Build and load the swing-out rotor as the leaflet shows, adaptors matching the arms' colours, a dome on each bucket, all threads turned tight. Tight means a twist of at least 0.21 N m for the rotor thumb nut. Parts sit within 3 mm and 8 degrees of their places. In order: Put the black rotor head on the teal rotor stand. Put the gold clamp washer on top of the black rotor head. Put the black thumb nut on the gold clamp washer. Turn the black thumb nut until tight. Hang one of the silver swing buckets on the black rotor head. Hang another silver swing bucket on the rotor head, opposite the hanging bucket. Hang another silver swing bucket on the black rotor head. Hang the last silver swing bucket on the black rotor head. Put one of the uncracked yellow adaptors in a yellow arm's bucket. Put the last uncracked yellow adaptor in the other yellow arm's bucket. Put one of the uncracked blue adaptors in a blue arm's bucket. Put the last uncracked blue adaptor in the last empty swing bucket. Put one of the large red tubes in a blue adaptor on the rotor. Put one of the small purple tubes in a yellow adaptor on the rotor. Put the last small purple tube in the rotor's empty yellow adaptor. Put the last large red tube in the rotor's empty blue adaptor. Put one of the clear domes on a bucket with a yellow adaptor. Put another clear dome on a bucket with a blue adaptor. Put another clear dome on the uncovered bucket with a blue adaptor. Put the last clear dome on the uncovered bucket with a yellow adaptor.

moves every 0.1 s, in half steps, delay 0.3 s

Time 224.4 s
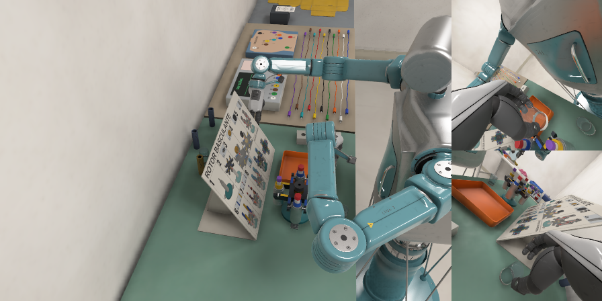C543 R521735535499600497471497404050t515514624i524580625m506580625e595691556 L567702441501600504454504412030t515477624i524432625m506432625e553671348

L498500500
Lt500489498i499506499m501505499
Lt500491498i500505499m501504499
hold
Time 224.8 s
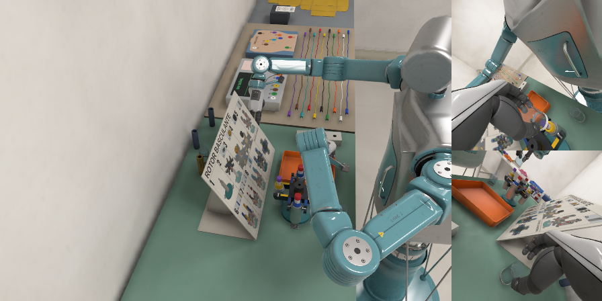C543 R521735535499600497471497404050t515514624i524580625m506580625e595691556 L562702436502600503455504411030t515477624i524432625m506432625e555671346

hold
L500508502500500502500i499505499
L500516504498500504500
L500530502
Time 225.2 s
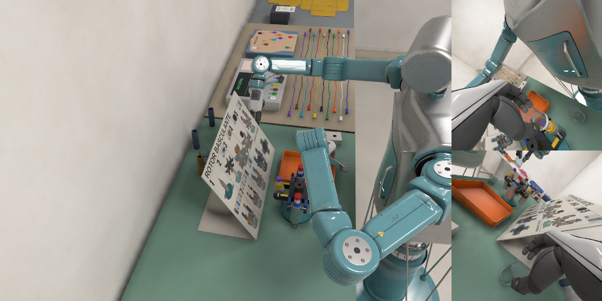C543 R521735535499600497471497404050t515514624i524580625m506580625e595691556 L562702437502600503455504411030t515477624i524432625m507432625e555671346

L500540500
L500546500
L500544500
L500532500
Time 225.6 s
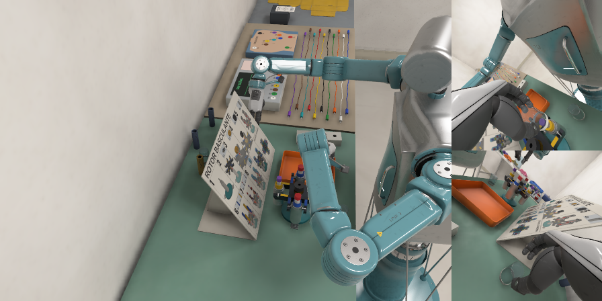C543 R521735535499600497471497404050t515514624i524580625m506580625e595691556 L562707437500600502455502411030t514477624i524432625m507432625e555674346

L500520500
L500510500
L500508500
hold
